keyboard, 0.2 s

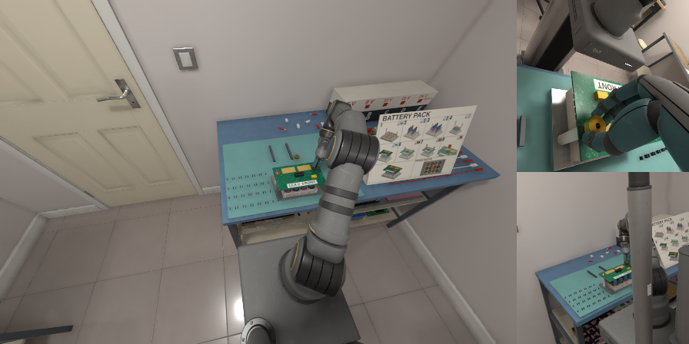R 243 545 452, 0 100 0, -53 0 -85, 17, tips 13 24 104, 18 54 106, 4 54 105. Base. Camera 651, 0 80 61, 100 0 0

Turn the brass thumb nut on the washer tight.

> a1 f1 e21 x15 thumb -1 1 0 index 0 -1 0 middle -1 -1 0
